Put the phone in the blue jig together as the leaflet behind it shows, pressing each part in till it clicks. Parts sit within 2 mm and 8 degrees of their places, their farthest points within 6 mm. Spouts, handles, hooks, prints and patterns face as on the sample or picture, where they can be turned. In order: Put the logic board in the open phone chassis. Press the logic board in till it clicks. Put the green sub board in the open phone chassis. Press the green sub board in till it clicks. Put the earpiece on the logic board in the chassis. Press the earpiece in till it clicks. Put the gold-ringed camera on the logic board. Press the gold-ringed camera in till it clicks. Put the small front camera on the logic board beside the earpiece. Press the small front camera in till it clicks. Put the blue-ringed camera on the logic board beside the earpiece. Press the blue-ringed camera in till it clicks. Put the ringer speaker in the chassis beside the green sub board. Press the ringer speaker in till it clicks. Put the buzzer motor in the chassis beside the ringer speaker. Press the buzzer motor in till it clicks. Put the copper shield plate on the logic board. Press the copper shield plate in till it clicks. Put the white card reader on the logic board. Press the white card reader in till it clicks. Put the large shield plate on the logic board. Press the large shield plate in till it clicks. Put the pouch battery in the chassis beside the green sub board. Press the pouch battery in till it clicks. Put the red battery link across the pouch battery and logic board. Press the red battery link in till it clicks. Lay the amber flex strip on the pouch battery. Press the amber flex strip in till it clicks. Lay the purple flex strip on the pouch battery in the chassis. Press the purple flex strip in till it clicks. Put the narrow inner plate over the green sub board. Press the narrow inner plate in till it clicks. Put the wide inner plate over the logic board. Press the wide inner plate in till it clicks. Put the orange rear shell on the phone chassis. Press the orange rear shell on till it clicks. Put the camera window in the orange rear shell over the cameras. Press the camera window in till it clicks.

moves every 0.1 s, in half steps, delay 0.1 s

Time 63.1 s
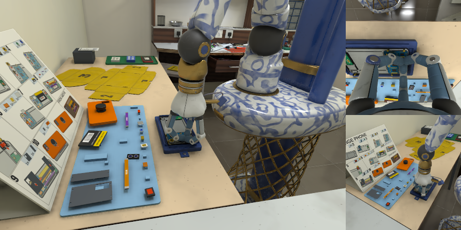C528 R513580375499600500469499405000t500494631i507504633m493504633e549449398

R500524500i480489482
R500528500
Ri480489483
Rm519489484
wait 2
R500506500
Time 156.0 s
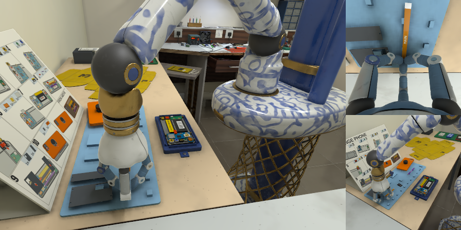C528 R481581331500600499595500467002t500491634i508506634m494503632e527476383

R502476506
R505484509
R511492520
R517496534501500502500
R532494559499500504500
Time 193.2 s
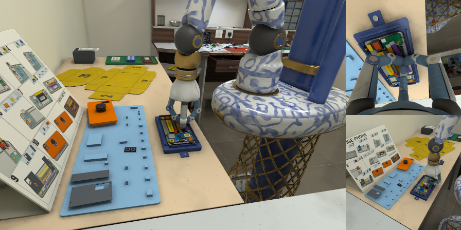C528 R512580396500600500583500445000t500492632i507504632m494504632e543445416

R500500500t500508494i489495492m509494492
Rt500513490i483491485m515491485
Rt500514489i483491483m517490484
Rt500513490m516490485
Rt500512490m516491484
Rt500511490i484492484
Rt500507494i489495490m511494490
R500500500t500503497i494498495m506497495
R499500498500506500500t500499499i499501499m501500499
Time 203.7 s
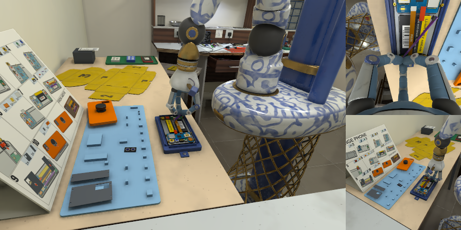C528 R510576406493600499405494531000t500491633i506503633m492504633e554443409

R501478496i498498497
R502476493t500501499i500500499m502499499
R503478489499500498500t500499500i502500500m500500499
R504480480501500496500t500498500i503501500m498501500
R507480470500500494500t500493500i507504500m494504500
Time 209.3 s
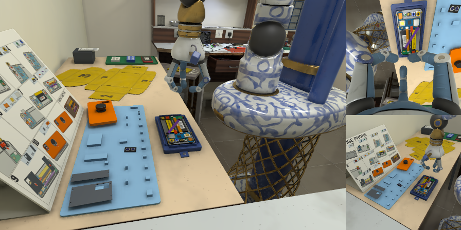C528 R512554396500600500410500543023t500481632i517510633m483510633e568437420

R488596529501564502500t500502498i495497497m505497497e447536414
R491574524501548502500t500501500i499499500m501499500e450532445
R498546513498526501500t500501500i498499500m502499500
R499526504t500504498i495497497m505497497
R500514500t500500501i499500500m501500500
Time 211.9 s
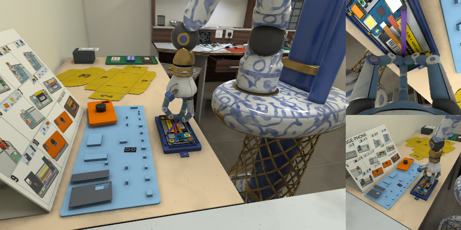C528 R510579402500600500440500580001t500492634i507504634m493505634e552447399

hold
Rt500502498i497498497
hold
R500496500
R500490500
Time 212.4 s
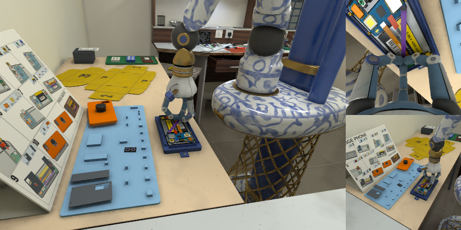C528 R510580402500600500440500580001t500492633i508504633m492504633e552447399

R500480500
R500472500
R500466500
R498464501
R496470501
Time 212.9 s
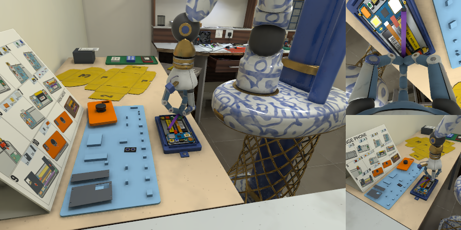C528 R510573402500600500440500580001t500492633i508504633m492504633e557444402

R492482502503498501500
R484494503503494503500
R475500506502490506500
R452502514502482508500
R425500522502470512500
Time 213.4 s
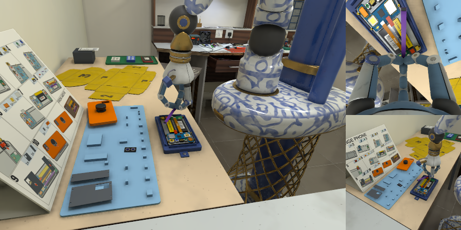C528 R506570403497600501436497576001t500492633i508504633m492504633e558443404

R404500529503462516500
R393502533502458520500
R390504531500456521500
R397506531498458520500
R412508527497464518500
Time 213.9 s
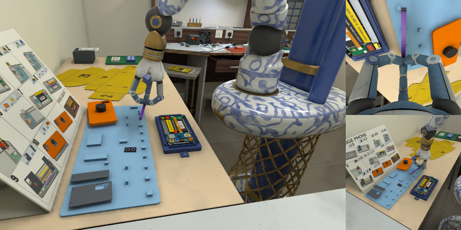C528 R482570410483599500416486552001t500492633i508504633m492504633e545447406

R433508520498474513500
R458516512499484509500
R481532506
R496536501499498503500
R502526499
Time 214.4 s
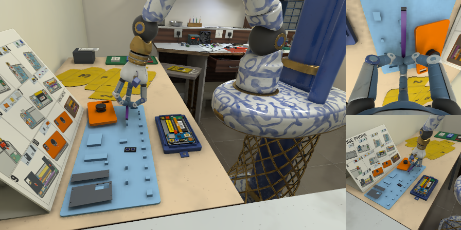C528 R466576415475597495409478534001t500492633i508504633m492504633e533451414

R502512499
hold
R500502500
hold
hold
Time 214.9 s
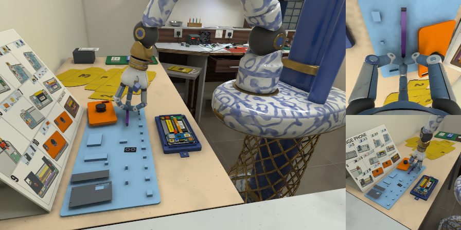C528 R466579415474596495409477534001t500492633i508504633m492504633e531453415

hold
R502500499t500505496i492496494m507496495
R502502499502498499500t500510493i486492488m513492489
R502506499t500514489i481489482m519489483
R502510499
R500512500
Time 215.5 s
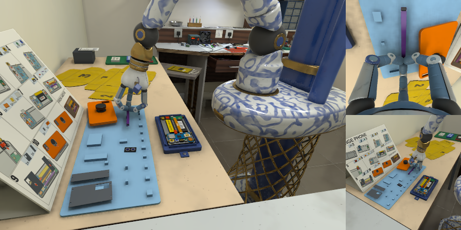C528 R467580415474597495408477533001t500492633i507504633m492504633e530453414

R500510500
Ri481489481
R501502502t500511491i485491486m515492487
Rt500504497i494497496m505497496
Rt500499500i501500500m499500500
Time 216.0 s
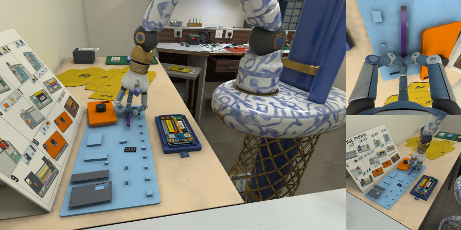C528 R467581415474597495408477533001t500492633i507504633m492504633e529454415

Rt500498500i501501500m499501500
Rt500497500i502501500m498501500
Rt500494500i505503500m495503500
hold
hold
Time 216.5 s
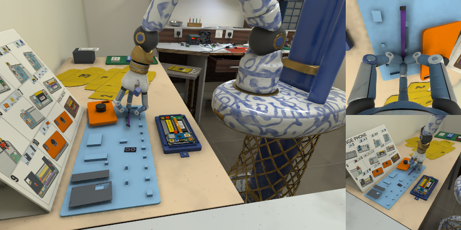C528 R467581415474597495408477533009t500487633i511506633m489506633e529454415

hold
hold
hold
hold
R500498500
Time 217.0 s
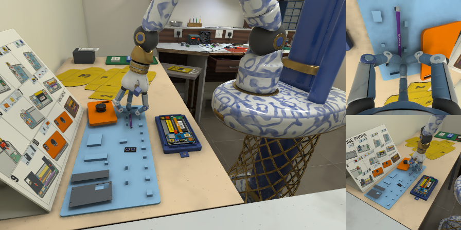C528 R467581415474597495408477533014t500485633i513507633m487507633e529454415

R500494500i500500499
R500490500
R499484498501500496500
R497478499503500489500
R497472499503500478500e504510461
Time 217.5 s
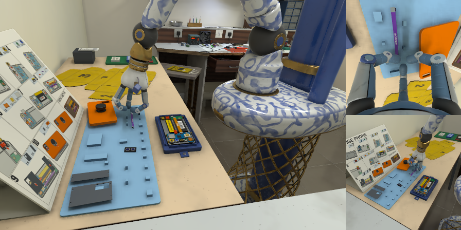C528 R467579415477597495408479533014t500485633i513507632m487507633e530453414

R496472499505500469500
R496476499507500470500
R498482501507500477500
R501490502504500486500
hold
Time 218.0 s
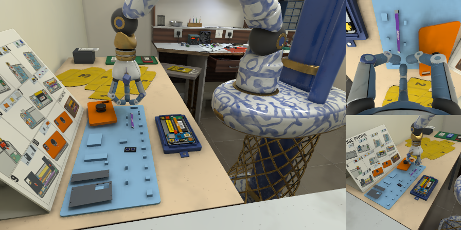C528 R467573415499600500405499532014t500485633i513507632m487507633e529457406

hold
hold
hold
hold
R500498500
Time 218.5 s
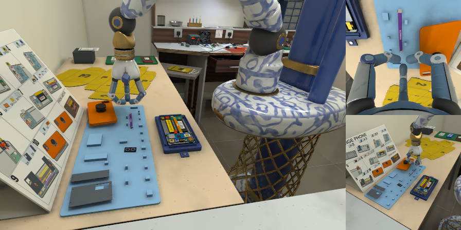C528 R467573415500600500405500532014t500485633i513507632m487507633e528458406

R502490499
R502484499
R504500501
R505524503500498500500
R507538502
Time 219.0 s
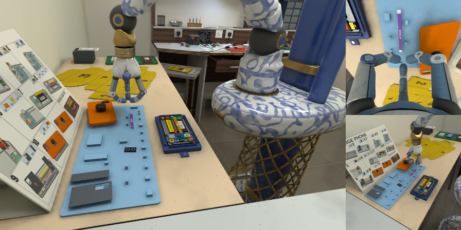C528 R467572415500600500405500532014t500485633i513507632m487507633e529457406

R507540502
R504530501
R503520501
R501512502
hold
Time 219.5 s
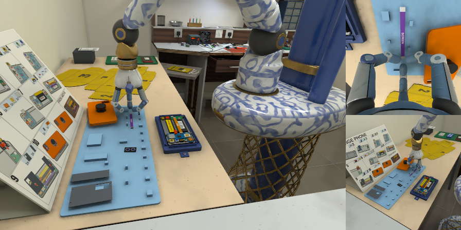C528 R468580416500600500405500531014t500485633i513507632m487507633e526460405

R500502500
hold
hold
hold
hold
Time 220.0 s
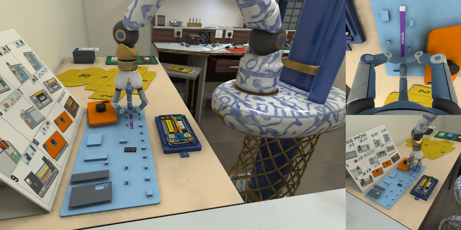C528 R468581416500600500405500531014t500485633i513507632m487507633e525460405

hold
hold
hold
hold
hold
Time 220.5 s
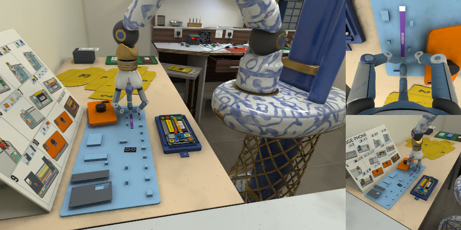C528 R468581416500600500405500531014t500485633i513507632m487507633e525460405

hold
hold
hold
hold
hold
R502502499
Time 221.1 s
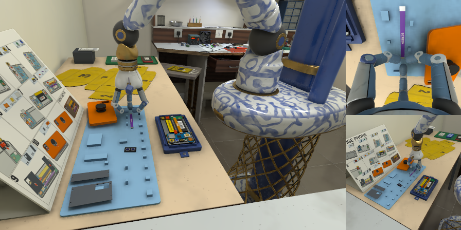C528 R468581416500600500405500531014t500485633i513507632m487507633e525460405

R502506499
R502508499
R502510499
R503512501501498502500
R501512502
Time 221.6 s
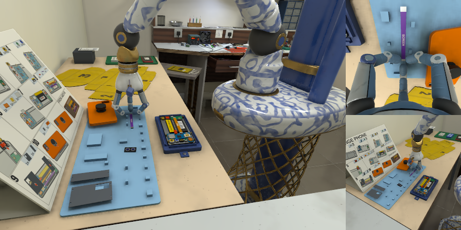C528 R469582415500600500405500531014t500485633i513507632m487507633e524461405

R500510500500500500500
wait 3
Rm501500500
hold
hold
Rt500501500
hold
Rt500505500i496498500m504497500
hold
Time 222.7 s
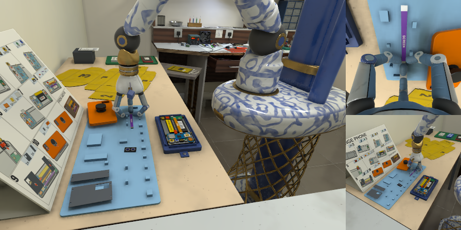C528 R469584415499600500405499531013t500486633i512507632m488507633e524462405

Rt500505500i496498500m504497500
Rt500500499i500499500m501500500
Rt500501498i499498498m502499498
Rt500501499i498498498
R500500500i498499499
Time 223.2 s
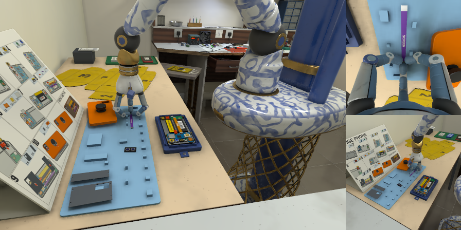C528 R469584416499600500405499531006t500489632i510506632m491505632e524462405

hold
hold
R500494500
R500484500m501500500
R500474500m501499500
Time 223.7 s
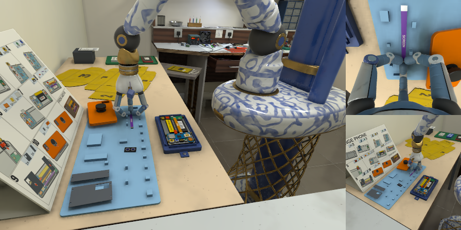C528 R469584415499600500405499531005t500490632i509506632m492505632e524462405

R500470500
R502474499
R504480499
R520484498
R537482492499500503500
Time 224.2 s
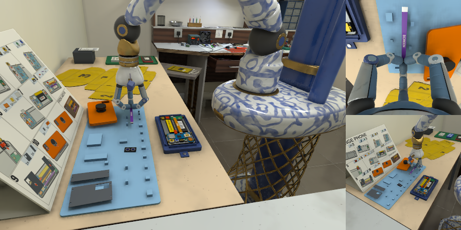C528 R470577415499600500405499531004t500490632i509506632m492504632e527458406

R563482486
R585484483499500503500
R601490480499500504500
R606496478m502499499
R603498479499502503500
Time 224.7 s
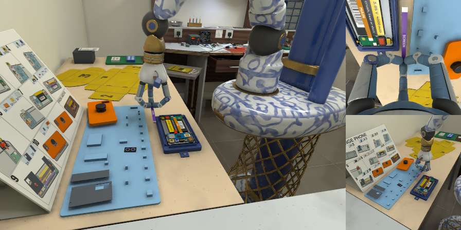C528 R490574411495600499405496531004t500490632i509506632m492504632e541448408

R592500480499502503500t500501500
R575502484i499499499m501500499
R553504489500500500500
R527510493
R510514497
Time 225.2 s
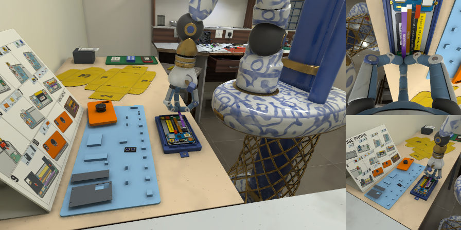C528 R510574406493600499405494532004t500490632i509506632m493504632e555442411

hold
R500504500
R501500502
hold
hold
